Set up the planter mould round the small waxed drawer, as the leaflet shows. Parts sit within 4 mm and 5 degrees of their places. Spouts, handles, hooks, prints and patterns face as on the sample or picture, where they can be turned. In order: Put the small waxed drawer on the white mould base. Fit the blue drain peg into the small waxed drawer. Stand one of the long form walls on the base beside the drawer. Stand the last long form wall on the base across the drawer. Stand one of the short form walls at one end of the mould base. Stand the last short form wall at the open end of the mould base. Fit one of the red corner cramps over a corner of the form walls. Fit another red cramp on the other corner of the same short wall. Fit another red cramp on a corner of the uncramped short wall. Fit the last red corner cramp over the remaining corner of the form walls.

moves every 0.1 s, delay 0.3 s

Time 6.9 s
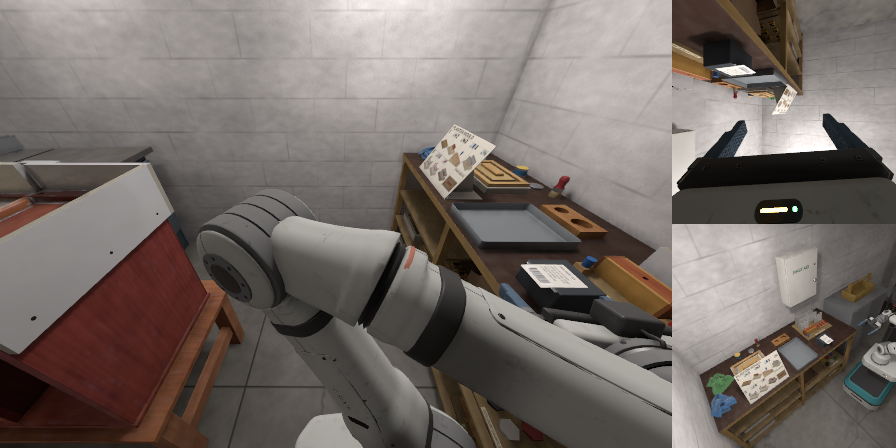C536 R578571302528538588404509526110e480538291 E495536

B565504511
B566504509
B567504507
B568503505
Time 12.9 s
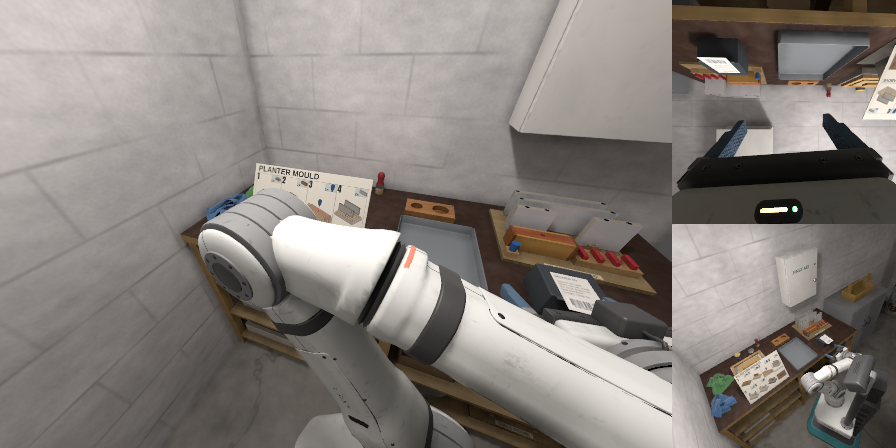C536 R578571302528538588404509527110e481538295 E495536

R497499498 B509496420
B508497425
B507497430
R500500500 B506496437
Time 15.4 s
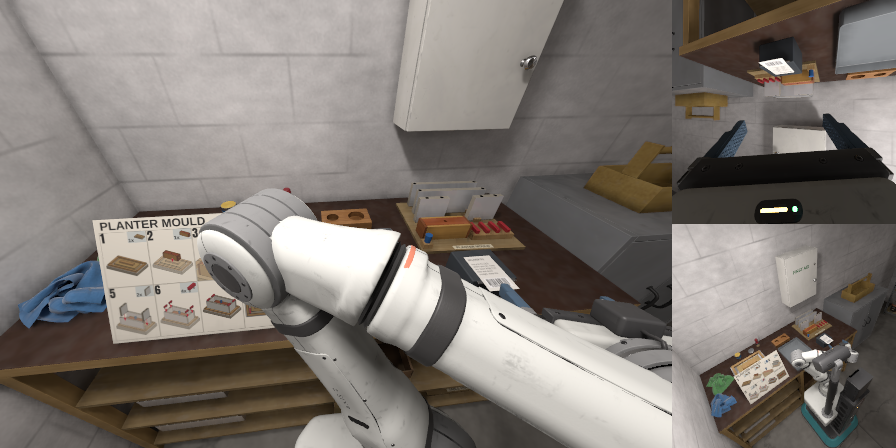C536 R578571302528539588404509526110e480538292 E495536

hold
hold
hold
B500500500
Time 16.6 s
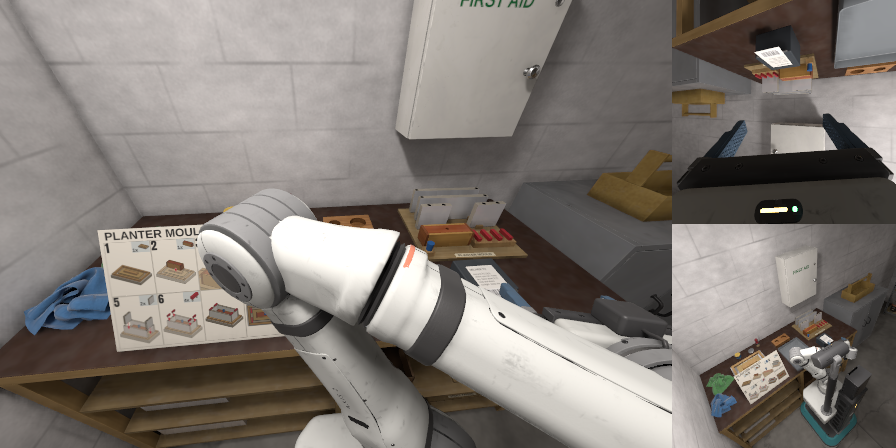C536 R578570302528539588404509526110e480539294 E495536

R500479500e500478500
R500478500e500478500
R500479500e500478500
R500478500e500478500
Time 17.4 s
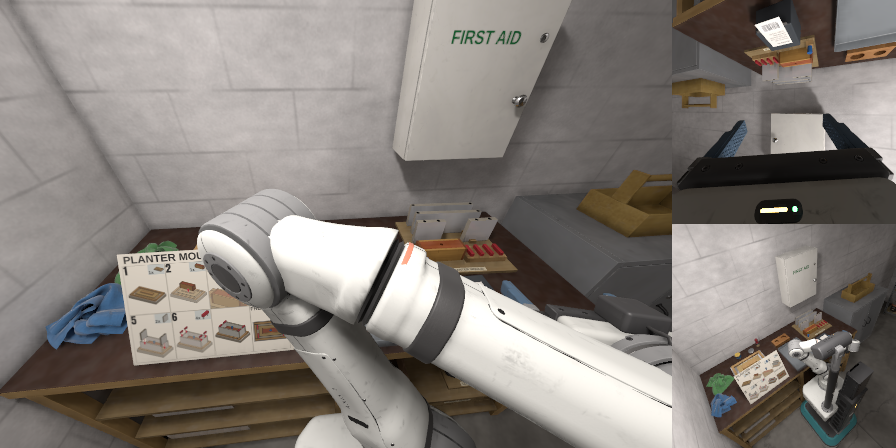C536 R578569302528539588404509526110e480539294 E495536

R500478500e500478500
R500479500e500478499
R501478500e500478499
R500478500e500478500
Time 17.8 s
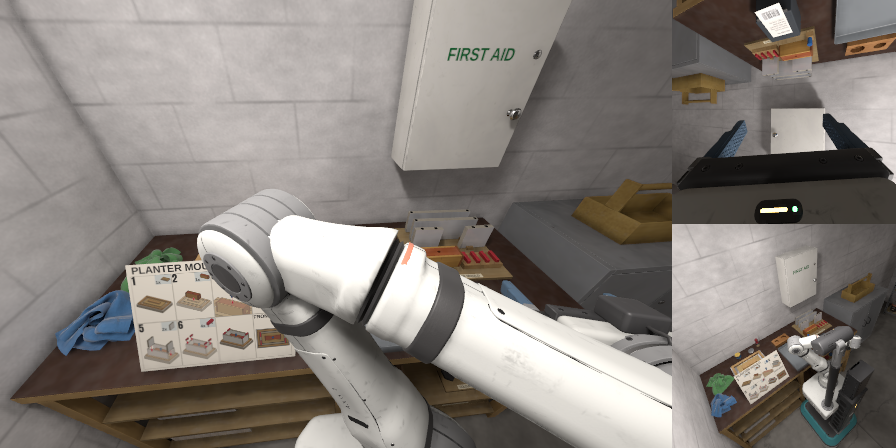C536 R578569302528539588404509526110e480539294 E495536

R500480500e500478500
R500486500e501478500
R500492500e501485499
hold
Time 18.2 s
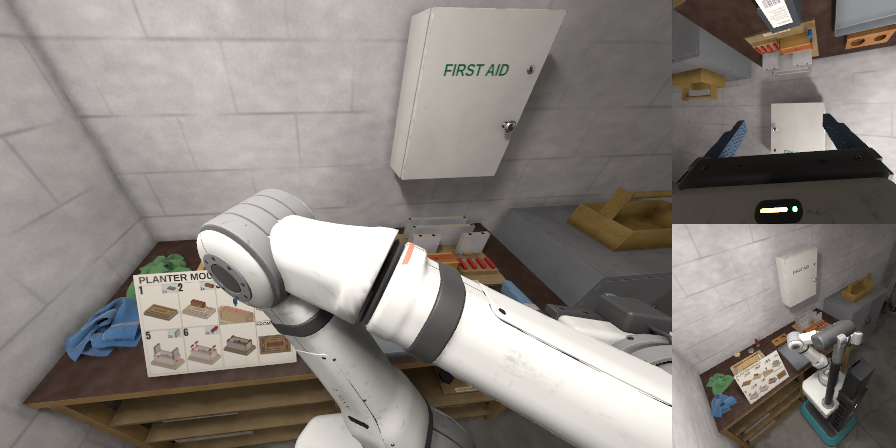C536 R578570302528539588404509526110e480540294 E495536

hold
hold
hold
R502501504499498500500
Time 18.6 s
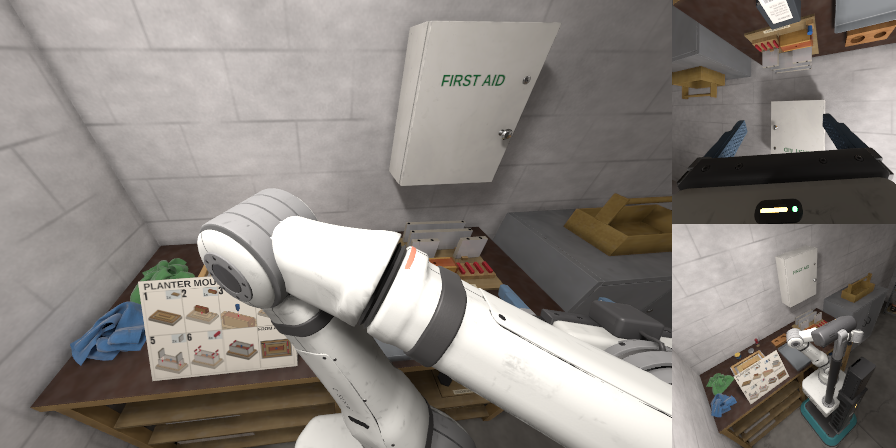C536 R578571302528539588404509526110e480538294 E495536

R504505510499495501464
R507511519498491501500
R509516527496487501500
R511520534495484501500
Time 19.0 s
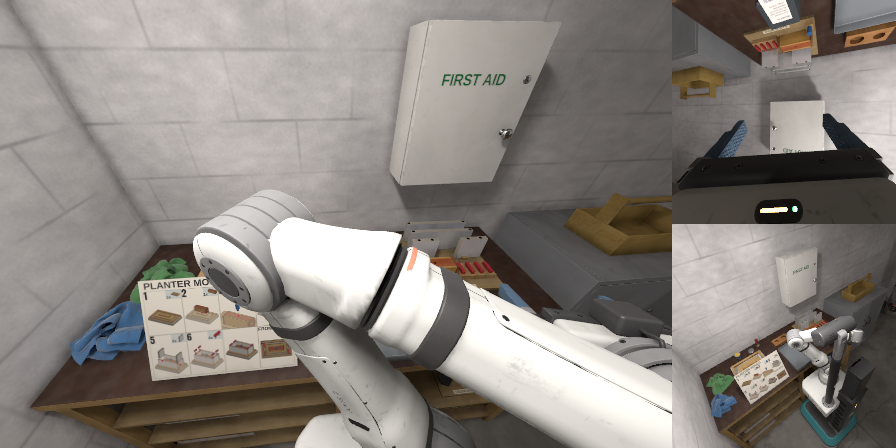C536 R578572304525540588403509523110e480537289 E495536

R512522537494483501500
R513523538494482501500
R513523538494482501500
R513523538494482500500
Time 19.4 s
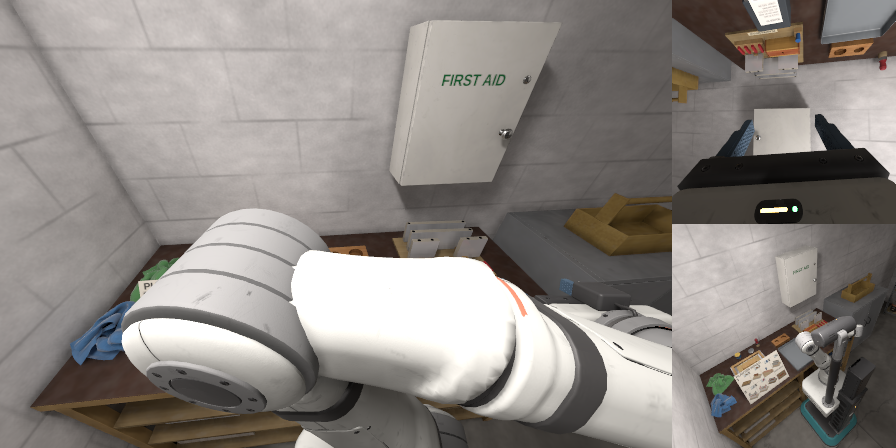C536 R582580317506545589400508502079e490528267 E495536

R514523538494481500500
R513523537495481499500
R514524537495482499500
R514523536495482498500
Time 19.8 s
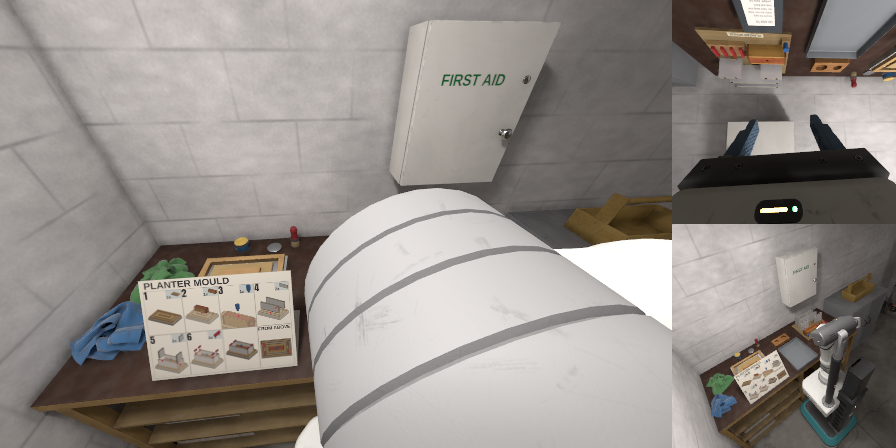C536 R587589332483553583403507476074e515520261 E495536

R514523536494481498500
R514523536494481498500
R514523536495482498500
R514523535496482497500
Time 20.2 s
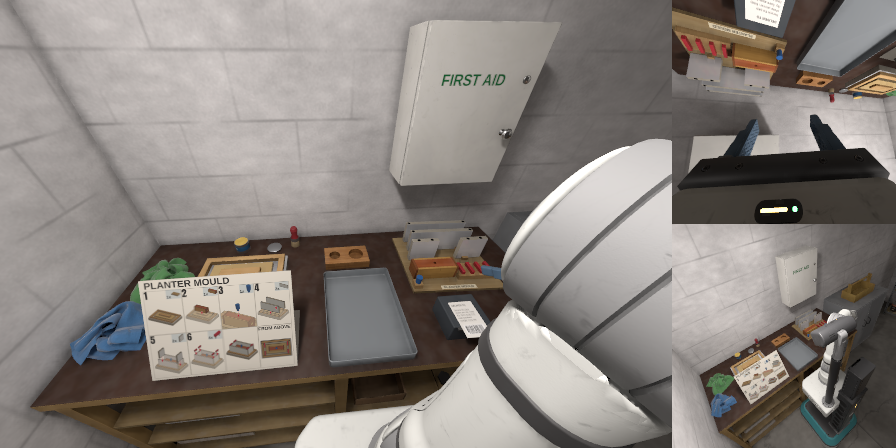C536 R593600348461561569415505448074e541519270 E495536

R514523535496482496500
R514523535495482496500
R515522535495482496500
R515522535496481496500
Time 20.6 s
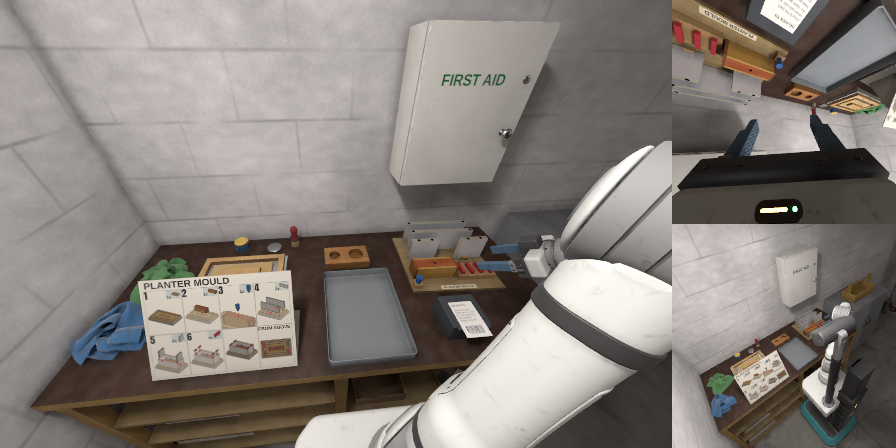C536 R599609362448567553432504427074e560524284 E495536

R516523535497481496500
R515523534497482495500
R516523534497482495500
R516522535497482495500
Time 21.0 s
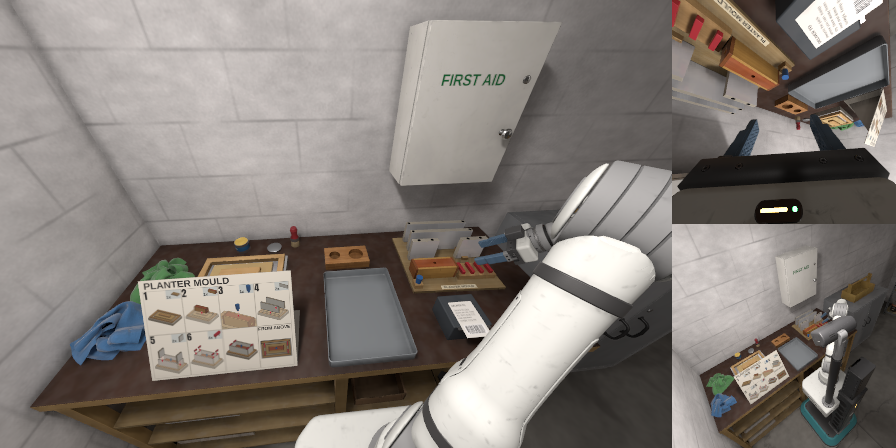C536 R605617375440572536451502413074e575535301 E495536

R517523535498481495500
R517523535498481494500
R516523534499482494500
R516521533499483494500
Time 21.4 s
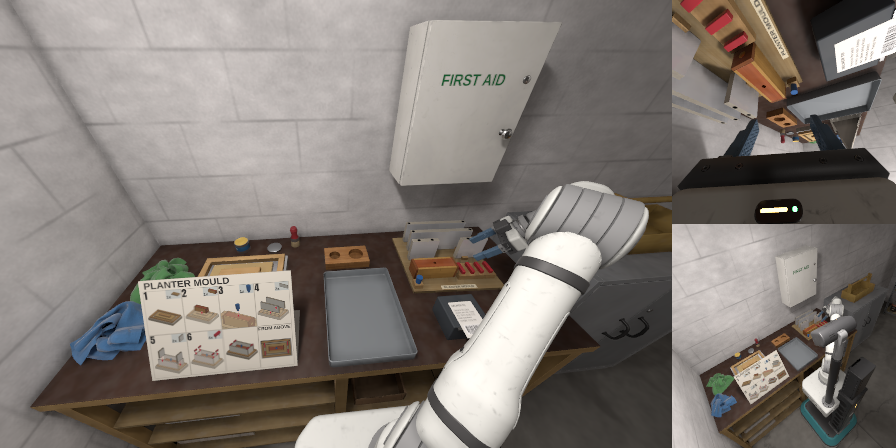C536 R611626389439577516475501403074e585551317 E495536

R514518529500485495500
R511513521500489496500
R507508513500493498500
R503503506
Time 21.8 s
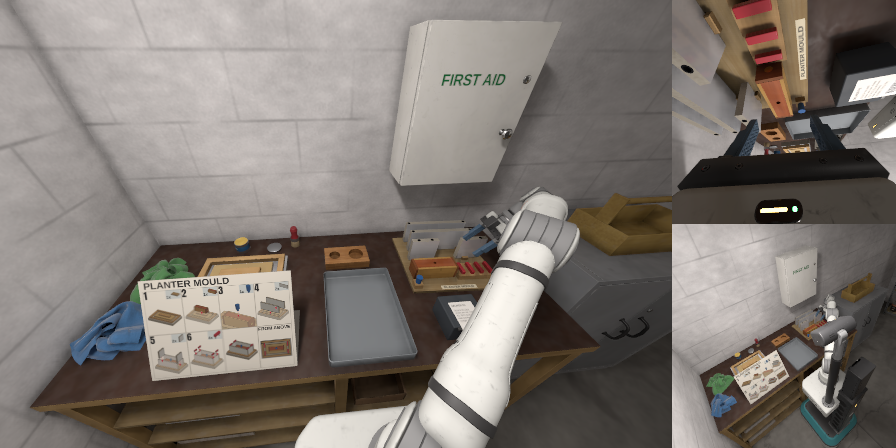C536 R618636403443582499502500400074e591573333 E495536

hold
hold
hold
hold
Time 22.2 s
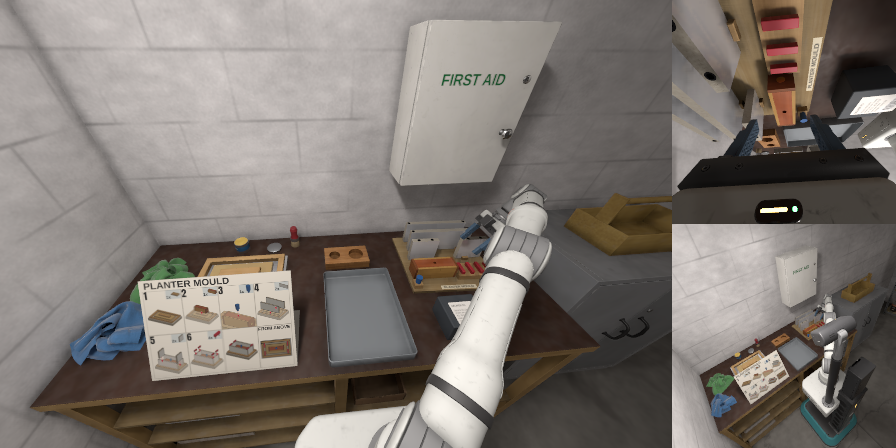C536 R620637406444583496506500400074e593582337 E495536

hold
hold
R495504500500499499500
R488510500
R477518499
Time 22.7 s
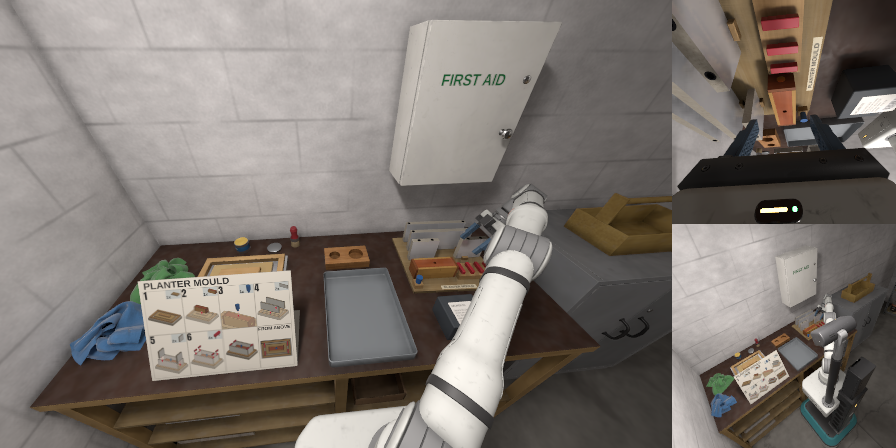C536 R620637406444583497506500400074e593581337 E495536

R469525498
R463530498
R461531498
R464530498
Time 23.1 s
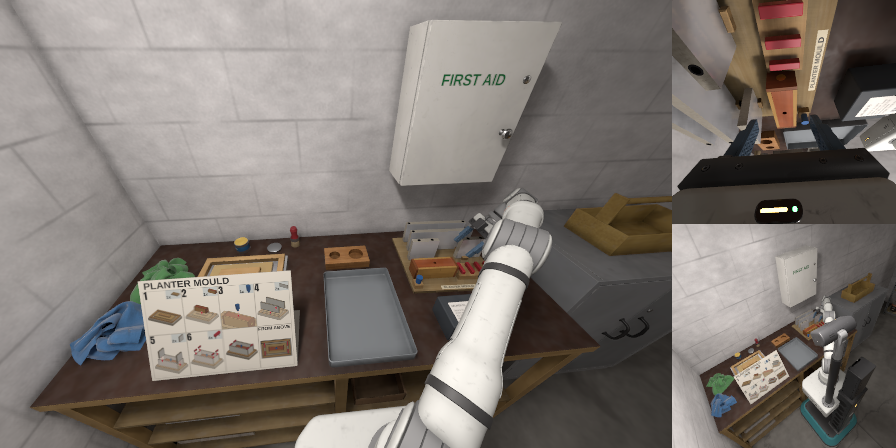C536 R612644405445583496507500400074e588574336 E495536

R469528498
R478526499
R487523499
R494517499
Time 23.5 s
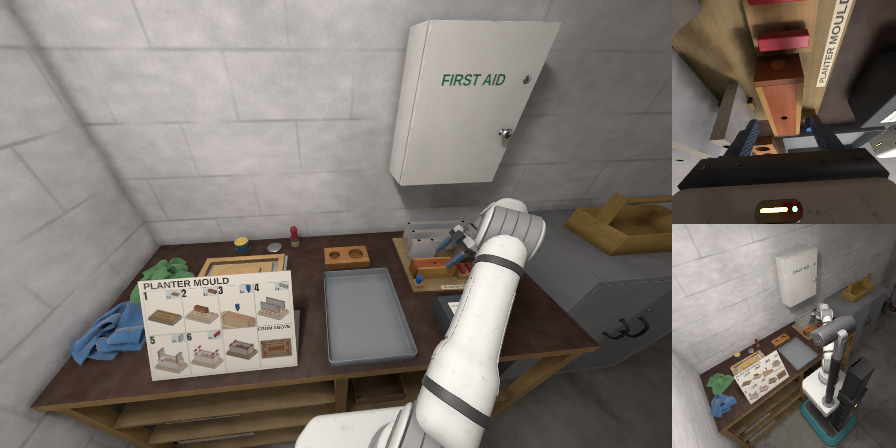C536 R597656404445583496507500400074e582569337 E495536

R497510500
R498504500
hold
hold
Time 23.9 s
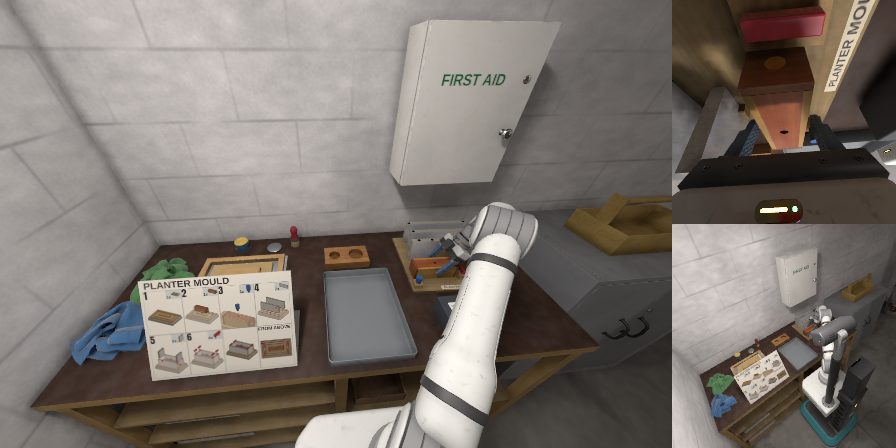C536 R593663404445583496507500400074e581570339 E495536

R500500500501499500460
R500500500501499500460
R500500500500500500460
R500499500500501500460
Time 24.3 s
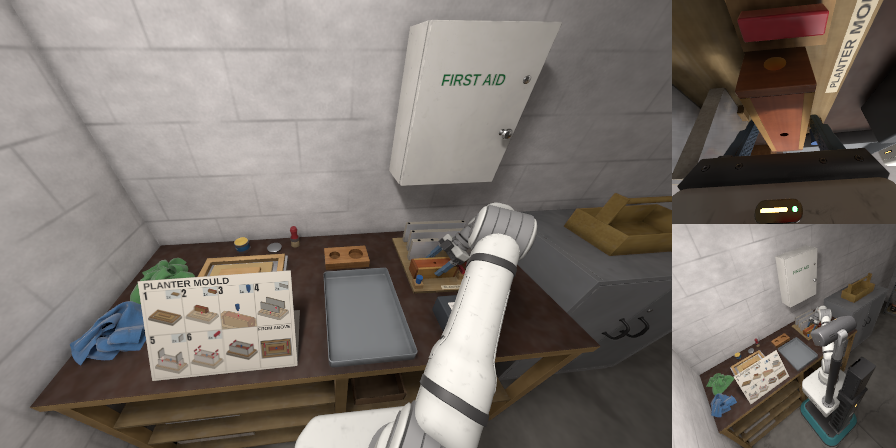C536 R593664404445583496508500400074e581570339 E495536

R500500500500500500460
R500500500500500500460
R500500500500500500490
R500500500500500500490
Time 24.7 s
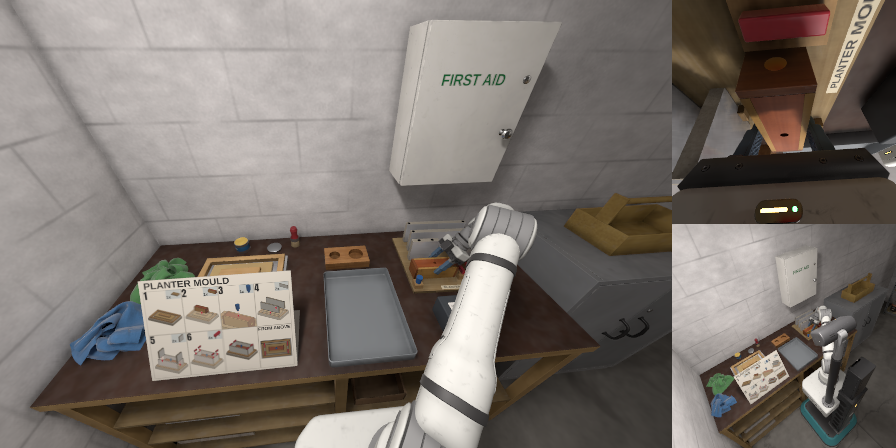C536 R593664404445583496507500400057e581570339 E495536

R500500500500500500490
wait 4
R499494500
R497489500
R488481499
R477476498
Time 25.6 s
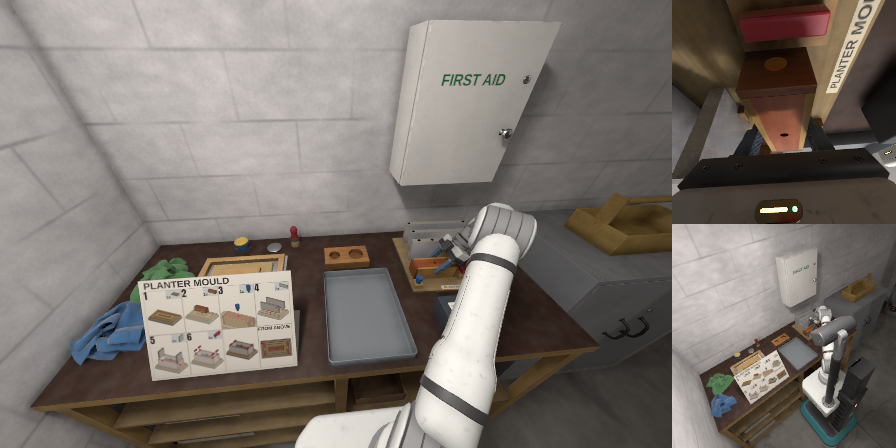C536 R593664404445583496507500400057e581570339 E495536

R463474498
R453476498
R446480497
R444483497
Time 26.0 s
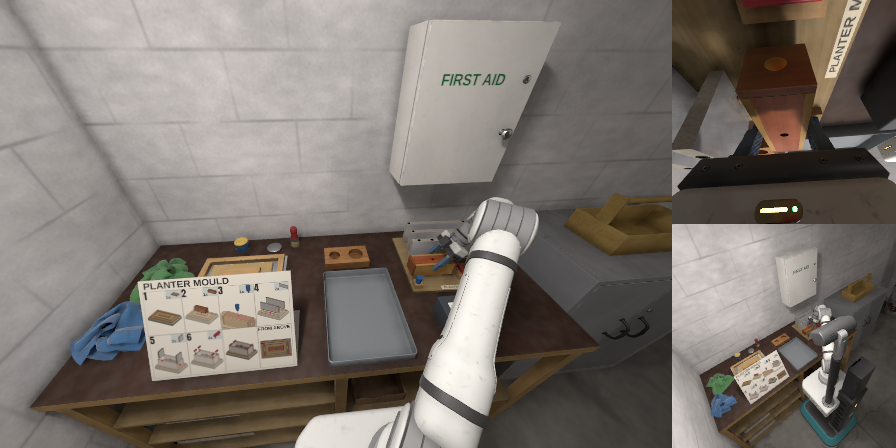C536 R587656404445584496507500400057e575561336 E495536

R443488497
R442492497
R441496497
R441498497
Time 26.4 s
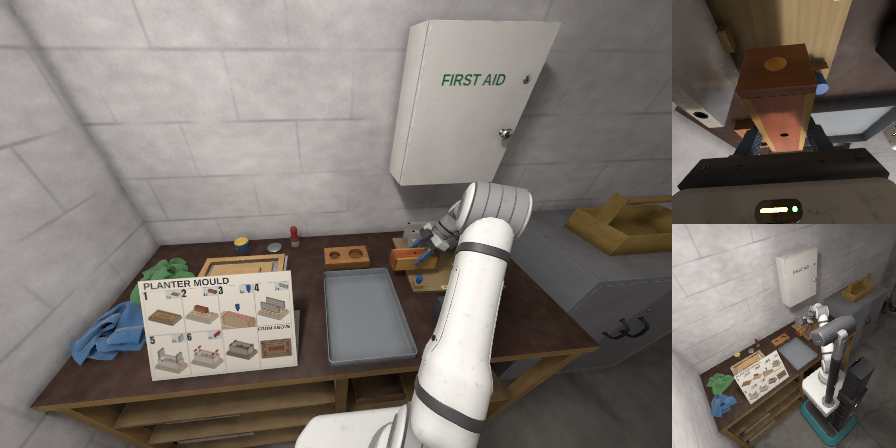C536 R565649403445584496507500400057e562551333 E495536

R440499497
R440499497
R441499496
R441499496
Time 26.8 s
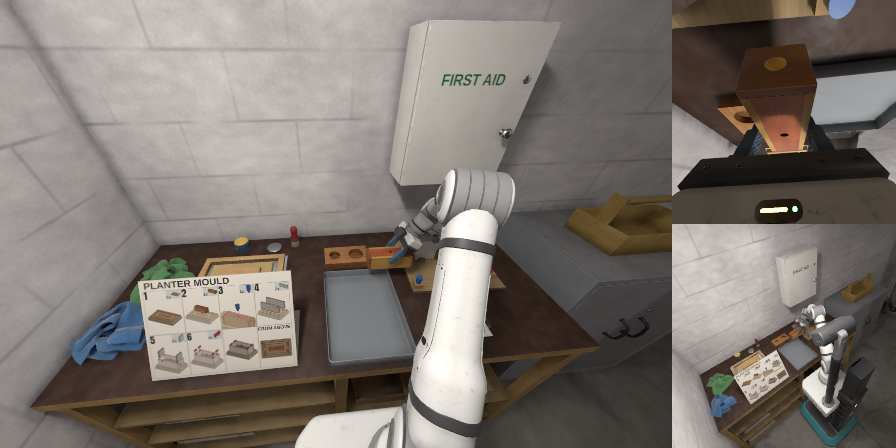C536 R538648402445584496507500400057e550545331 E495536

R441499497
R440499497
R441499497
R441499496
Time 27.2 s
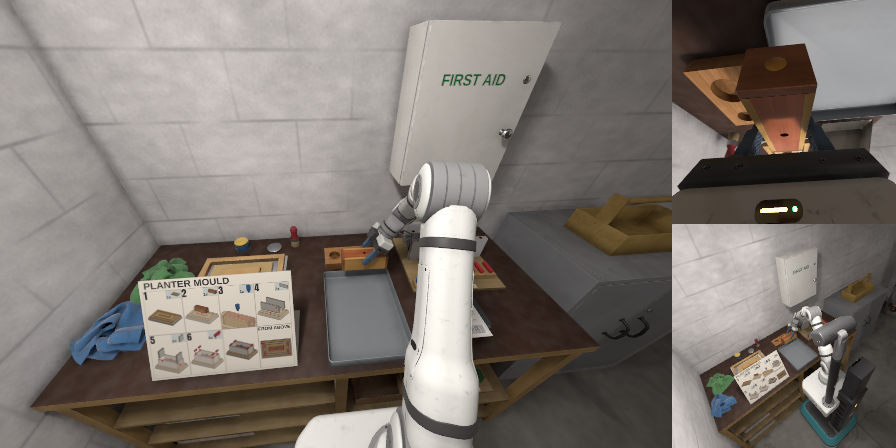C536 R517648400445584496507500400057e539542330 E495536

R441499497500499501500
R440499497
R441499497
R440499496
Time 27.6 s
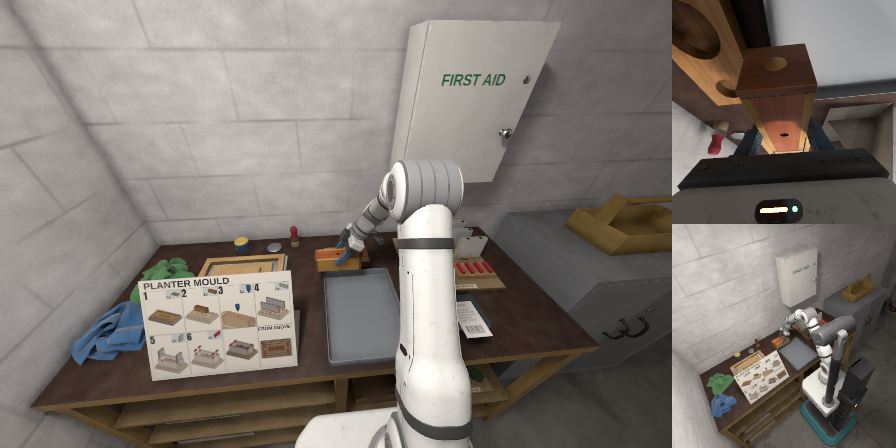C536 R490648399445584496508500400057e528541329 E495536

R441499497
R441499497
R441499497
R441499496
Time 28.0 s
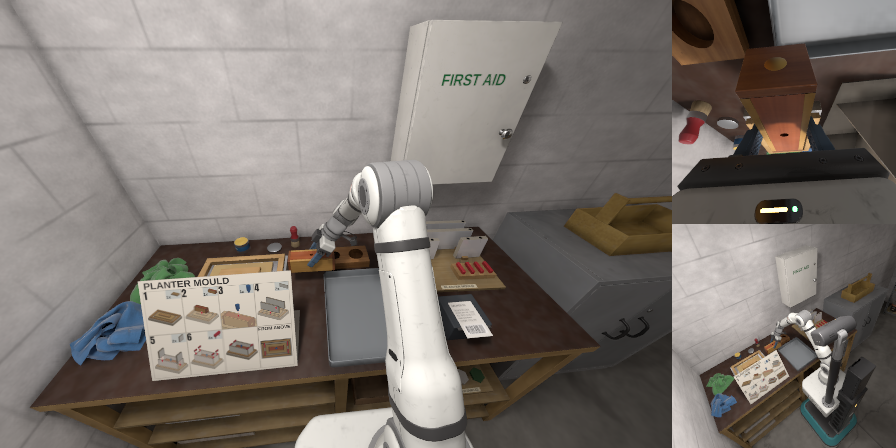C536 R468648398445583496508500400057e516543329 E495536

R441500497
R441500496
R440499497
R441499497
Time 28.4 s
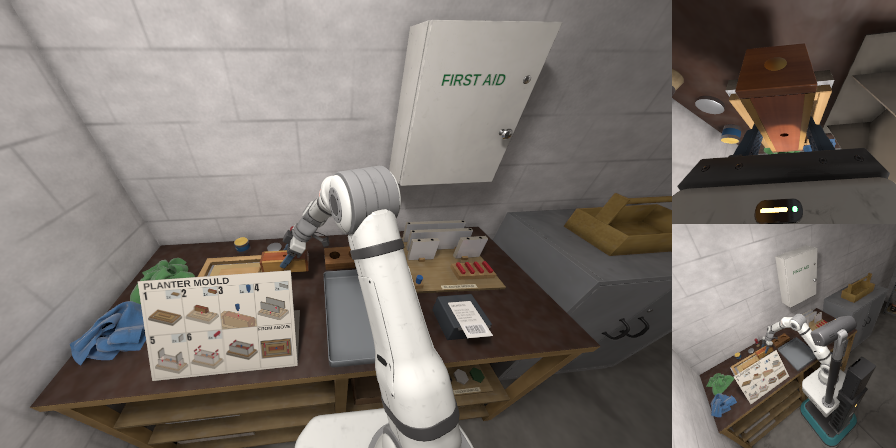C536 R442648397445584496508500400057e505547329 E495536

R445499497
R452499497
R465499498
R478499499
